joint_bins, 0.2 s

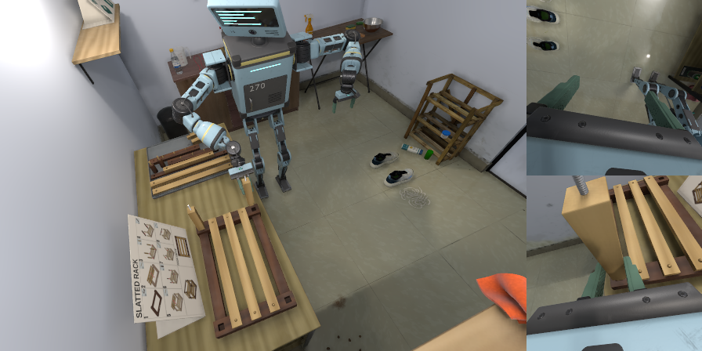R joints 104 46 -113 91 25 -39 85, 671 -292 168, 82 2 -57, 3 -100 1, 31. L joints 115 101 -117 134 -103 79 -145, 261 435 135, 0 0 -100, 0 -100 0, 110. Torso joints 486. Base. Camera 1353 -344 1084, -62 13 -77, 31 95 -9

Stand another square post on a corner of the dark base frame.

116 122 133 116 119 132 133 0 128 128 128 128 128 128 128 255 128 128 128 128
